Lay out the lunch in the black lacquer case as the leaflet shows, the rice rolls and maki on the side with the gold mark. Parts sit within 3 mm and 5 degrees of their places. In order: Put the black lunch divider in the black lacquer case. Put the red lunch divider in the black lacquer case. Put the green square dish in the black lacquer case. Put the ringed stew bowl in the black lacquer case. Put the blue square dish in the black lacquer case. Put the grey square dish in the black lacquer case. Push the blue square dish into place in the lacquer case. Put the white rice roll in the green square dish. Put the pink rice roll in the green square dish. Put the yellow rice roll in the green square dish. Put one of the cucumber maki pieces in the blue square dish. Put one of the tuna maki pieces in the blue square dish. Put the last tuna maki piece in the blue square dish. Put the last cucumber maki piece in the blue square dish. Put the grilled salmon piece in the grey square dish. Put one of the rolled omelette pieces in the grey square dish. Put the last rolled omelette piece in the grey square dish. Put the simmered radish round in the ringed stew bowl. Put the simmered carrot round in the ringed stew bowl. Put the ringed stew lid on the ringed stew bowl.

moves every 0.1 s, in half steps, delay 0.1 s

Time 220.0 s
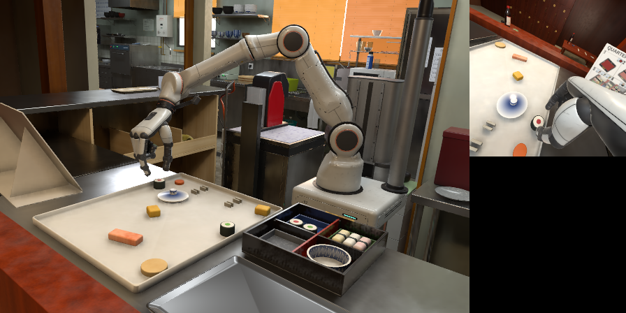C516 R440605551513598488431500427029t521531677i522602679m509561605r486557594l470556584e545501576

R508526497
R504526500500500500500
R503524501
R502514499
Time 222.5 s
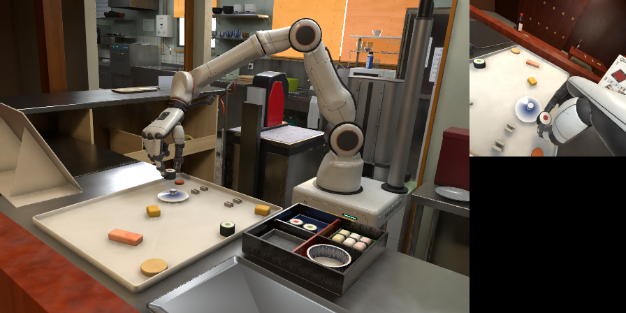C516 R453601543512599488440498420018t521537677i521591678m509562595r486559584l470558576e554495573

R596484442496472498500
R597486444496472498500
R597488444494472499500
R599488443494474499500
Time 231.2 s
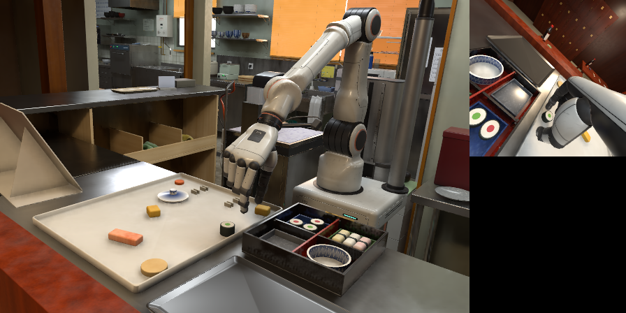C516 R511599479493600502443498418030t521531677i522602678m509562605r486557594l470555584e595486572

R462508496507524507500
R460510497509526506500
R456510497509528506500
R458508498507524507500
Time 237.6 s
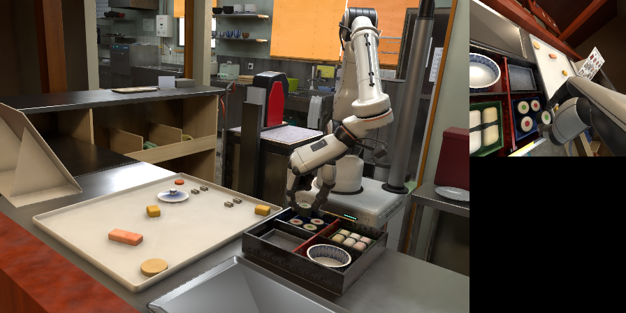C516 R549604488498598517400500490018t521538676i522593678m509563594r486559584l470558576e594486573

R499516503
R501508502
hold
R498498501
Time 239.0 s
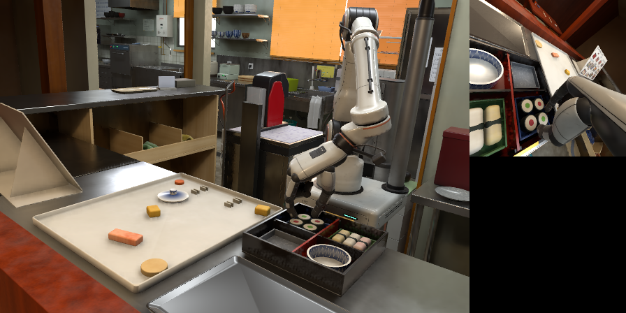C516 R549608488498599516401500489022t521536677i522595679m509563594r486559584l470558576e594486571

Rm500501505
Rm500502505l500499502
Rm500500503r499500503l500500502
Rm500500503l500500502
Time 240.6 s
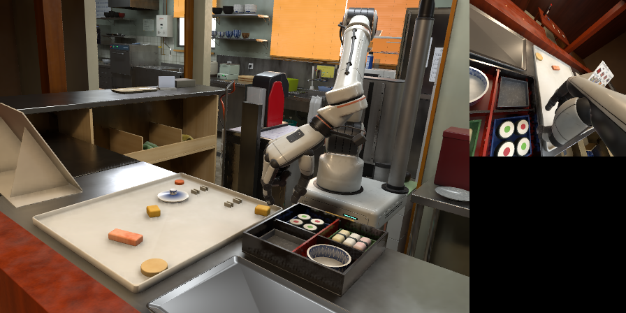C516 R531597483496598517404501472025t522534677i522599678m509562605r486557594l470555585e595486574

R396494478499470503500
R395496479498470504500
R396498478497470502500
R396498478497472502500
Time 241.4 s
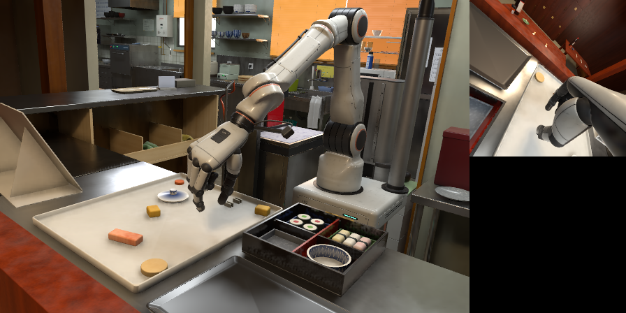C516 R485597472490598514426502433025t522534677i522599678m509562605r486557594l470555585e581488557

R407510480497474502500
R410512481497474502500
R410512481495474503500
R407514480495474503500
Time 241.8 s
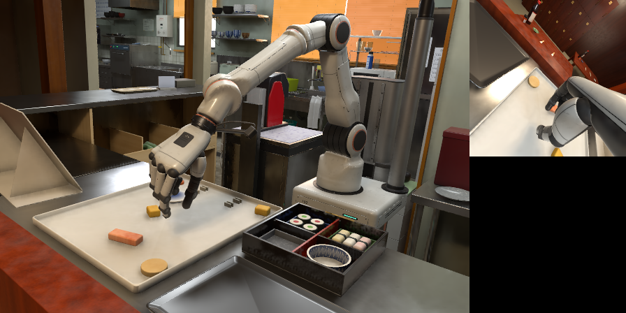C516 R464600468487598512440502420025t522534677i522599678m509562605r486557594l470555585e566493549

R402514479497472502500
R406514479497474502500
R414514481496476500500
R434510485496482500500
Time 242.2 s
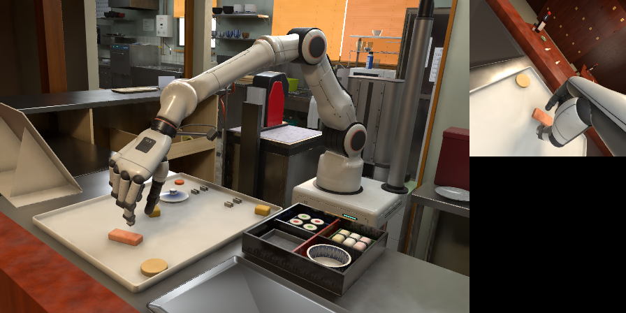C516 R444603463485598509457501410025t522534677i522599678m509562605r486557594l470555585e548504542

R453508489497488502500
R478502495497492502500
R494500499
hold
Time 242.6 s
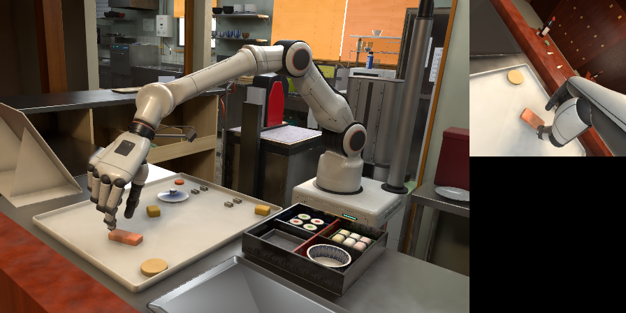C516 R435604461484599506466500406025t522534677i522599678m509562605r486557594l470555585e539512539

hold
hold
hold
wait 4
R510512501500504500500
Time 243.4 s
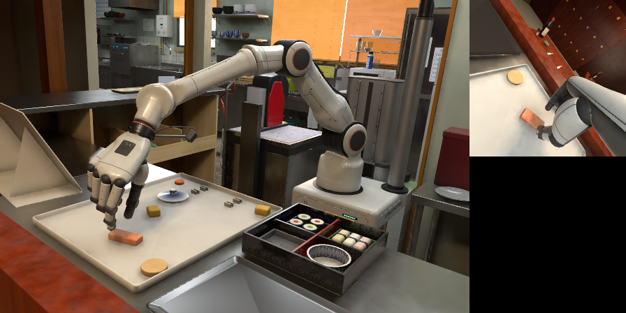C516 R435604461484599506465500406025t522534677i522599678m509562605r486557594l470555585e539512539

R517526501
R514532500501502502500
R507528500
R504526500
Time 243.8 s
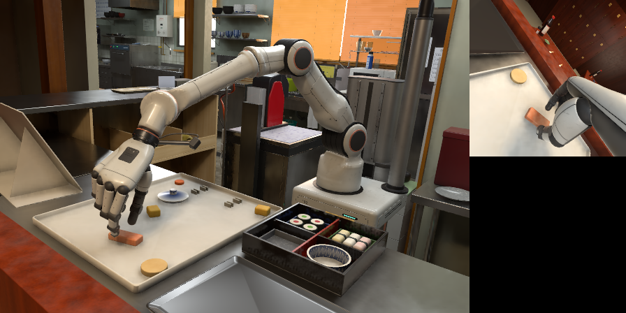C516 R437609461484598506463500407025t522534677i522599678m509562605r486557594l470555585e539512539

R503526501
R501514502
hold
hold
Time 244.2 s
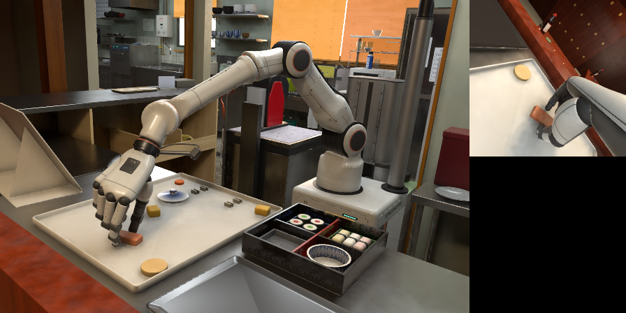C516 R437615461484598507463500407025t522534677i522599678m509562605r486557594l470555585e538513538

Rt500504500i500498500
Rt500509500i500493500
Rt500513500i500489500
Rt500511500i500489500
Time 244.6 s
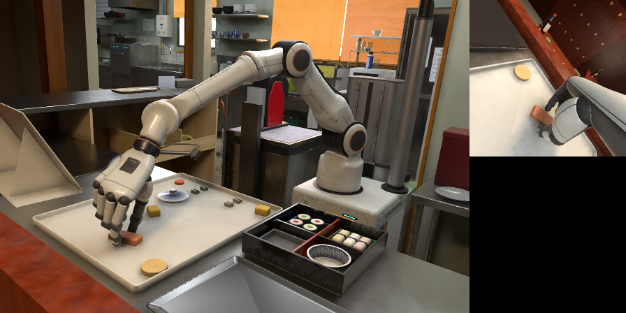C516 R437614461483598506463500407014t522542677i522593678m509562605r486557594l470555585e538513538

Rt500501499i500499499
Rt500503498i500497498m500500496r500500496l500501497
Rl501500496
Rt500507499i500494499m500500495r500500496l501501496
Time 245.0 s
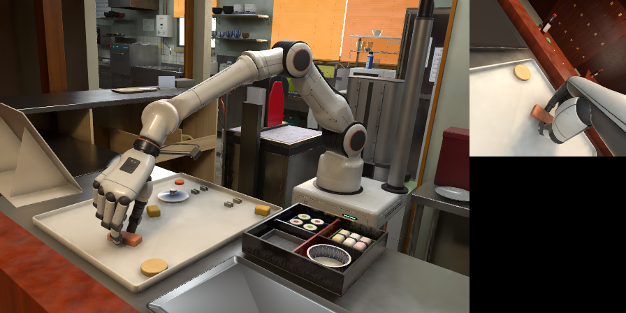C516 R437614461483598506463500407013t521542676i522592678m509562602r486557591l470556582e538513538

Rm500500495r500500496l501501496
Rr500500496
Rm500500496r500501496l500501497
Ri501494499m500500496l500501498
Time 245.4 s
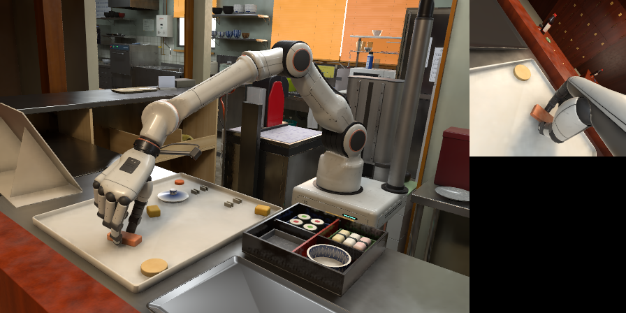C516 R437614461483598506463500407013t521543677i521592678m509562598r486557587l470557578e538513538

hold
R503498501r500501498
hold
R503496501
hold
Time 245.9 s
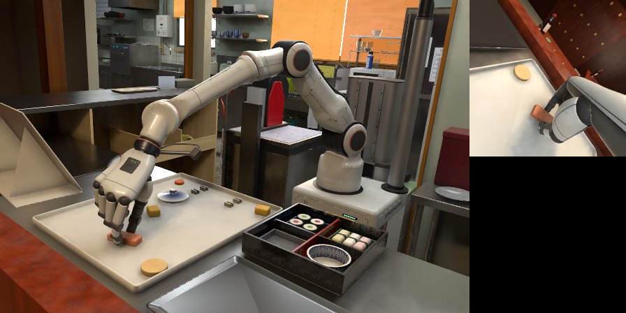C516 R437614461483598506463500407013t521543677i522592678m509562594r486559584l470558576e539513538

hold
hold
R522488493498502501500
R544478487496504500500
R564466478495506503500
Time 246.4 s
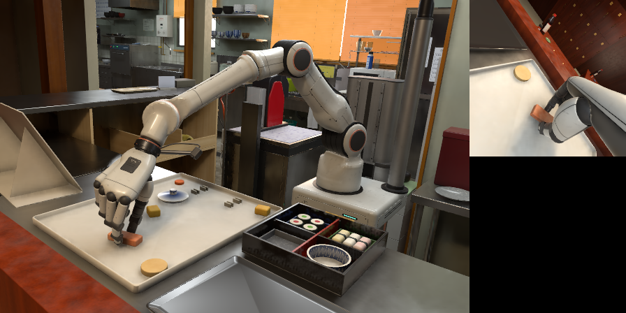C516 R440613459483598506462499407013t521543677i522592678m509562594r486559584l470558576e542510539

R576462474493508504500
R584456468493508504500
R587456469492508503500
R587456469492506503500
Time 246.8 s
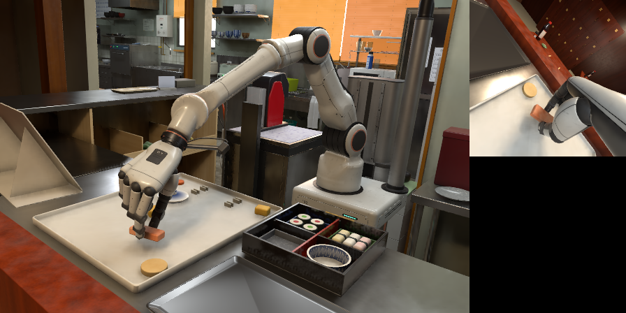C516 R454606454481598502458493410013t521543677i522592678m509562594r486559584l470558576e552502541

R587456469493506504500
R585456470493508504500
R585458470494508502500
R576462474494508502500
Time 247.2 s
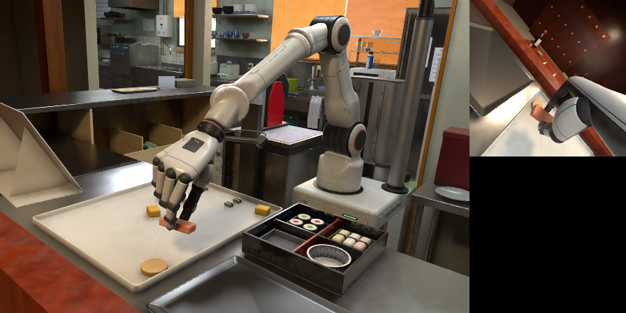C516 R473596447477597496453486413013t521543677i522592678m509562594r486559584l470558576e567494545

R569466478494506502500
R563472484494506502500
R558480492494506502500
R556488495495506503500
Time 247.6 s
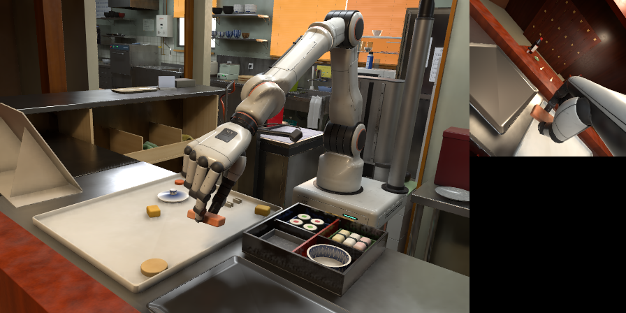C516 R488589441475596492449480416013t521543677i522592678m509562594r486559584l470558576e577490550

R556490498497506502500
R553496502497506502500
R549504510495506503500
R546510513495506503500
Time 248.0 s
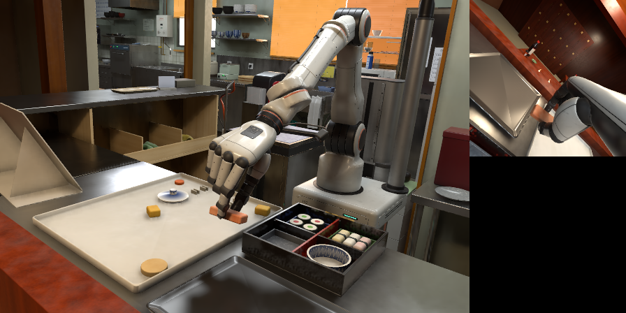C516 R502587440472595490446475420013t521543677i522592678m509562594r486559584l470558576e584487556

R546510516497504502500
R549516521497504502500
R552522526495506503500
R555528531495506503500
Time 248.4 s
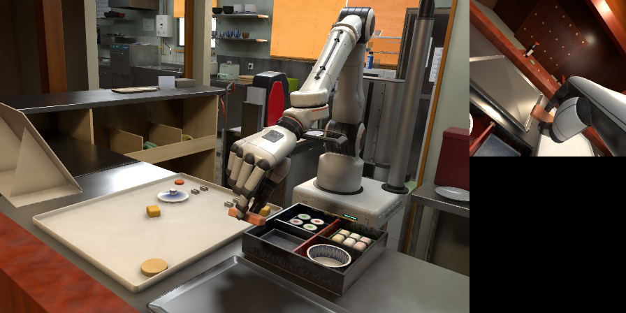C516 R511590444470595488444472422013t521543677i522592678m509562594r486559584l470558576e588487560

R556532533495506503500
R558534536493506504500
R549530533495504503500
R537522524498504501500
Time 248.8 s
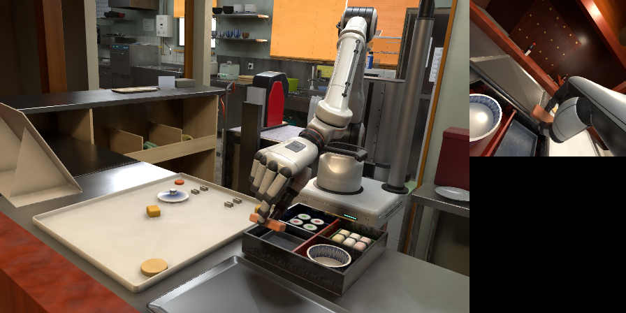C516 R523596451466593485441466426013t521543677i522592678m509562594r486559584l470558576e592486566

R518512514
R506506506
R499502503
Rt501506499
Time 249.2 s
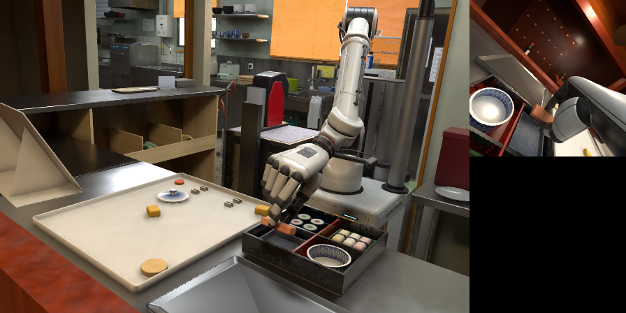C516 R529599454465592485440465428013t521543677i522592678m509562594r486559584l470558576e593486568

hold
hold
hold
R499500503
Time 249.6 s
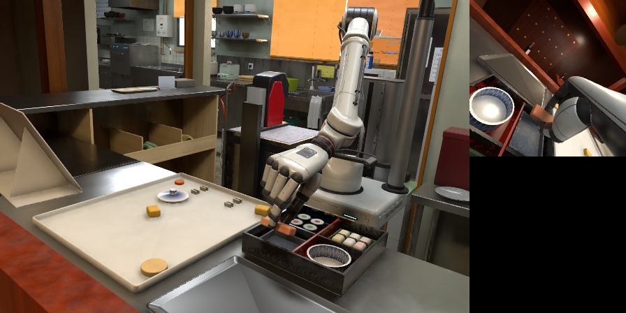C516 R528600454465593485440466428013t521543677i522592678m509562594r486559584l470558576e593486568

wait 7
R498502501
R498520504
R499536506
R500542504
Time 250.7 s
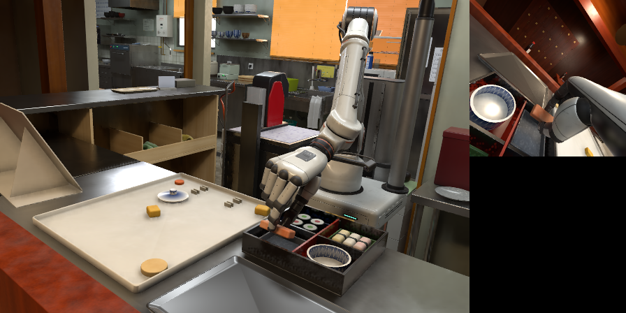C516 R528604454465593485440466428013t521543677i522592678m509562594r486559584l470558576e592486564

R499538503
R500530500497500499500
R500522500
R499510503
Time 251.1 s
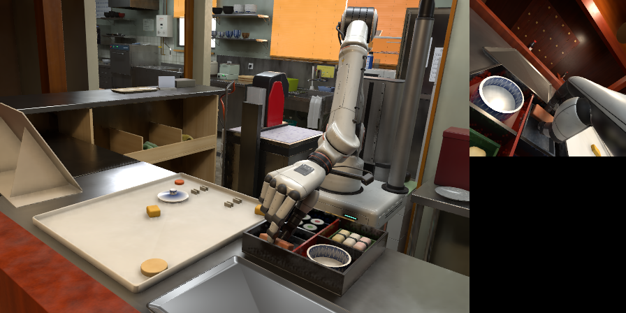C516 R528611454466593485440466428013t521543677i522592678m509562594r486559584l470558576e590487559

hold
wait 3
R499498503
R500498504
hold
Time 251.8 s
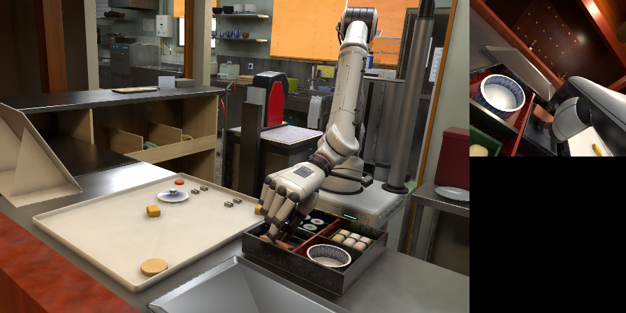C516 R528611455466593484440466428013t522543677i522592678m509562594r486559584l470558576e589487558

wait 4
Rt500503499i500497499
Rt500501500i500500501
Rt500499500i500501500
Rt500498500i500501500
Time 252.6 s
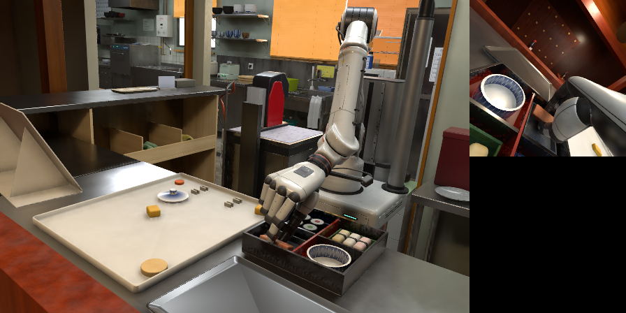C516 R528611455466593484440466428013t521543677i522593679m509562594r486559584l470558576e590487559

Rt500497500i500502499
Rt500497500i500503500
Rt500496500i500502500
Ri499500500
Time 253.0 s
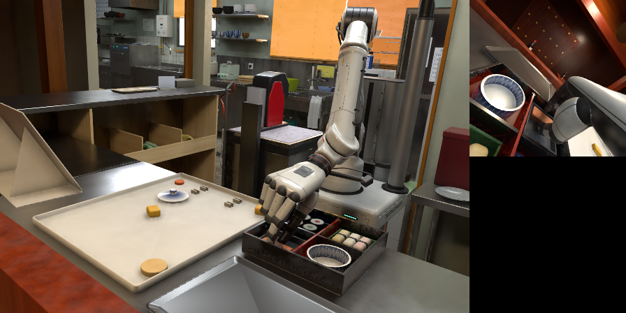C516 R528611455466593484440465428016t521541677i522595678m509562594r486559584l470558576e590487559

Rt501496500i500499500
hold
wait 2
R499474503
R499446503
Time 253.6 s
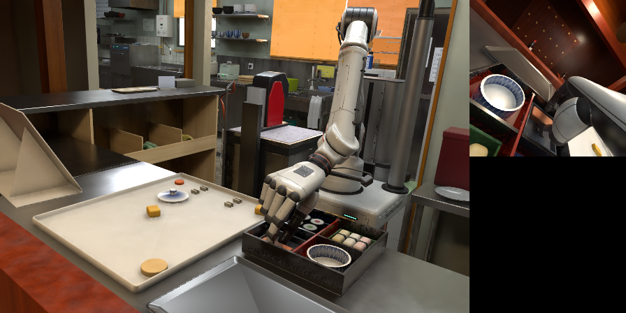C516 R528609455466593484440466428020t522537677i522596679m509562594r486559584l470558576e590486561

R496420505m500500503r500499503l500499502
R485412510502502499500t499498500i499502499m500501505r500497504
R457428525503506493500t499497500i499504499m500501506r500497505l500499502
R427454541501510487500m500502505r500498504l500500502
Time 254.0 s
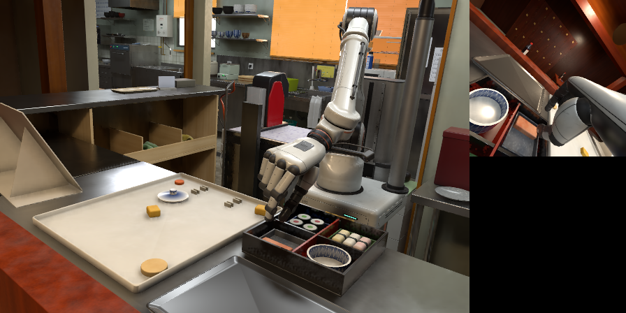C516 R526594456466593485439466429022t522536677i522597678m509563598r486556587l469557578e594486571

R416476546500510486500m500500503r500500503l500500502
R420486546500510486500m500500503r500500502l500500502
R429490540500510488500i500499500r500501502l500500502
R441492535500508493500m500500502r500501502l501500502
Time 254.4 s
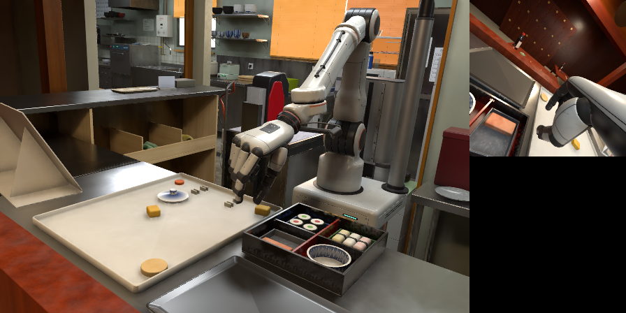C516 R507589466476596487430474434026t521534677i521600678m509563603r486556591l469557581e596486574

R451496531501508494500m499499502l501500502
R454494529500508493500r499501502l501500502
R452496528502506492500m500499502l500499502
R450498529500506493500
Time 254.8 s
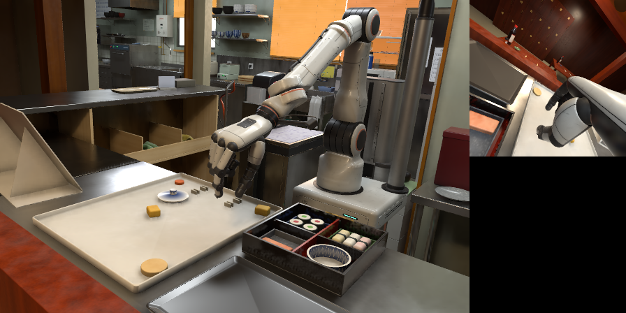C516 R498588472481597488426477437025t521534677i521599678m509562604r486557593l470556583e595486572

R450502529500506493500m500500501
R450502529500506493500
R443504534499508491500
R433510540498508489500
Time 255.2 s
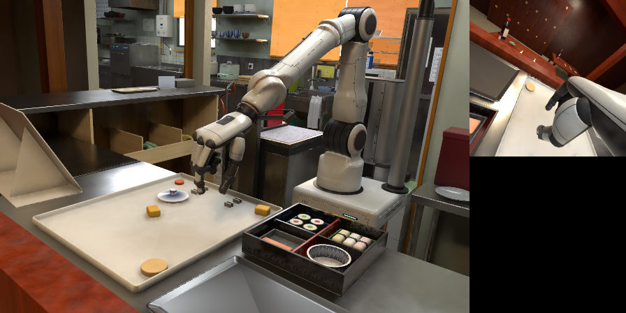C516 R487589478486598489421482441025t521534677i521599678m509561605r486557594l469556584e591486568

R423514544497508488500
R415522549497510488500
R410528552497512488500
R410532552495512489500
